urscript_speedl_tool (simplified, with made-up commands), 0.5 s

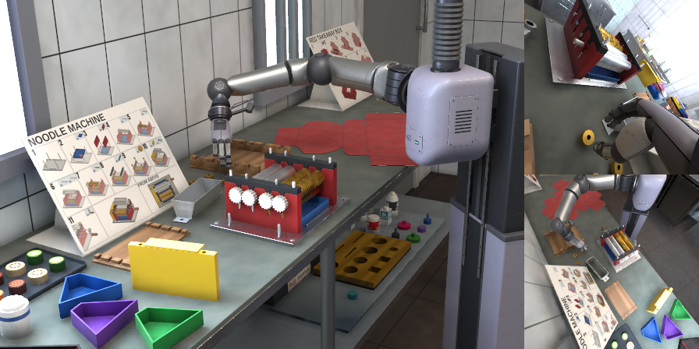R -121 643 1841, 0 100 0, 0 0 -100, 31, tips 12 17 104, 20 61 105, 6 61 106, -8 34 55. Base. Camera 714, -1 35 94, 100 3 0

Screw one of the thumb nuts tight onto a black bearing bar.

speedl(in_tool([-0.002, 0.002, 0.089, -0.02, -0.02, -0.02]), a=5)
rq_move(155)
set_thumb([0.000, 0.000, 0.000])
set_index([0.000, 0.000, 0.000])
set_middle([0.000, 0.000, 0.000])
set_ring([0.000, 0.000, 0.000])
set_base([0.000, 0.000, 0.000])
